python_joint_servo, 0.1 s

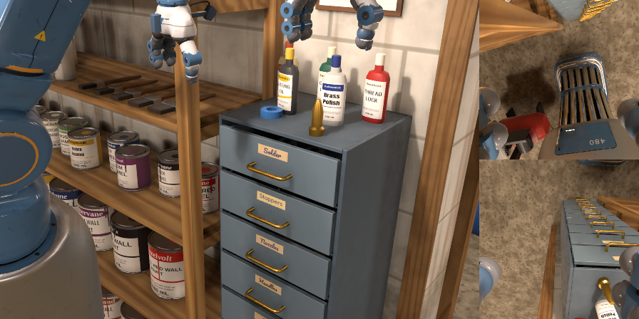R joints 13 13 3 76 -20 87 -99, 445 -367 593, 2 0 -100, 0 100 0, 84, tips 0 -55 116, 15 52 117, -15 52 117. L joints -36 33 -3 91 -23 68 122, 451 -23 495, 9 8 -99, -21 -97 -10, 83, tips 0 54 116, 15 -52 117, -15 -52 117. Torso joints 468. Camera -175 -744 692, 69 61 -39, 66 -75 1
right.servo_j([0.226, 0.231, 0.061, 1.326, -0.357, 1.512, -1.733])
right.gripper.move(0.084)
right.move_thumb(0.000, -0.055, 0.116)
right.move_index(0.015, 0.052, 0.117)
right.move_middle(-0.015, 0.052, 0.117)
left.servo_j([-0.632, 0.569, -0.047, 1.583, -0.409, 1.193, 2.125])
left.gripper.move(0.083)
left.move_thumb(0.000, 0.054, 0.116)
left.move_index(0.015, -0.052, 0.117)
left.move_middle(-0.015, -0.052, 0.117)
torso.move(0.468)

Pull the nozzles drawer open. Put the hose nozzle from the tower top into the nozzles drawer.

right.servo_j([0.198, 0.279, 0.071, 1.288, -0.365, 1.502, -1.694])
right.gripper.move(0.063)
right.move_thumb(0.000, -0.043, 0.116)
right.move_index(0.015, 0.040, 0.117)
right.move_middle(-0.015, 0.040, 0.117)
left.servo_j([-0.675, 0.628, -0.061, 1.670, -0.516, 1.050, 2.128])
left.gripper.move(0.062)
left.move_thumb(0.000, 0.042, 0.116)
left.move_index(0.015, -0.040, 0.117)
left.move_middle(-0.015, -0.040, 0.117)
